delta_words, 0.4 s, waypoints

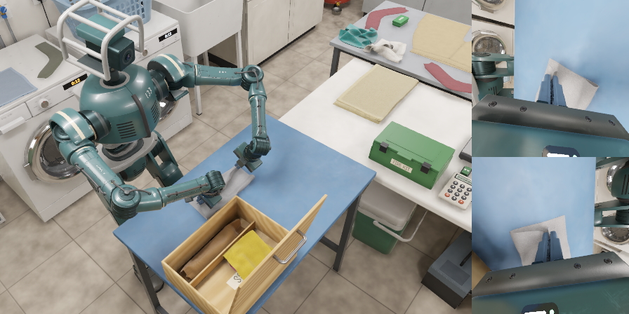R -179 1238 980, -33 89 32, -65 -46 60, 3. L -33 1238 1159, -40 85 36, 63 53 -57, 3. Base. Camera 2084, -3 72 70, 100 4 0

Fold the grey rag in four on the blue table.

R left 2 down 18 away 1 tipnear 4 tipright 4 open 1 L left 1 down 19 away 1 tipnear 5 tipright 5 open 2 B500500500
